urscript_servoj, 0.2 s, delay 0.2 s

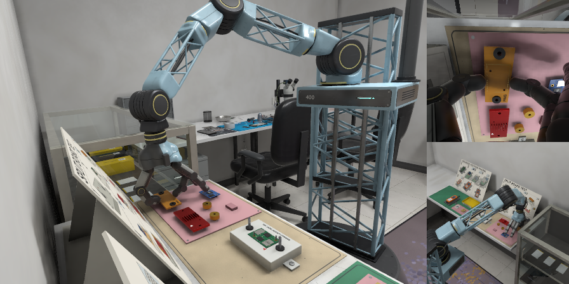R joints 33 66 35 80 -41 52 -155, 809 -157 17, -7 1 -100, -98 19 7, 38, tips 0 -32 158, 30 115 165, 0 29 160, -30 115 165. Torso joints 566. Camera 1173 480 357, -64 -73 -24, -74 67 -6
servoj([0.5679, 1.1437, 0.6047, 1.3925, -0.7223, 0.9079, -2.6993])
rq_move(192)
set_thumb([0.000, -0.032, 0.158])
set_index([0.030, 0.115, 0.165])
set_middle([0.000, 0.029, 0.160])
set_ring([-0.030, 0.115, 0.165])
set_torso([0.566])

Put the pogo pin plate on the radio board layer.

servoj([0.5748, 1.1130, 0.6170, 1.4026, -0.7086, 0.9293, -2.7040])
rq_move(217)
set_thumb([0.000, -0.027, 0.156])
set_index([0.030, 0.107, 0.170])
set_middle([0.000, 0.023, 0.158])
set_ring([-0.030, 0.107, 0.170])
